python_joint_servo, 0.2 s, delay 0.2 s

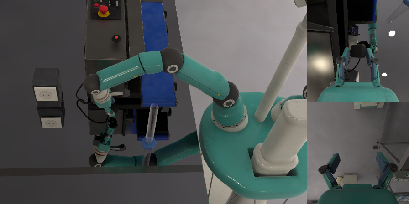R joints -16 33 45 -20 107 11, 524 -197 300, 0 0 -100, 0 100 0, 96. L joints 97 24 71 14 84 -15, 60 657 63, 24 -29 -92, -97 2 -26, 45. Torso joints 530. Camera -933 682 1380, 61 -12 -78, -7 -99 9
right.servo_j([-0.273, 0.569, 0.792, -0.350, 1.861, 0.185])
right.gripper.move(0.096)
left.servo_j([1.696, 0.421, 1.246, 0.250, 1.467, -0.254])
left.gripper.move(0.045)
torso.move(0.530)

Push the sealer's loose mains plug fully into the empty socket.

left.servo_j([1.715, 0.341, 1.363, 0.318, 1.154, -0.408])
left.gripper.move(0.036)
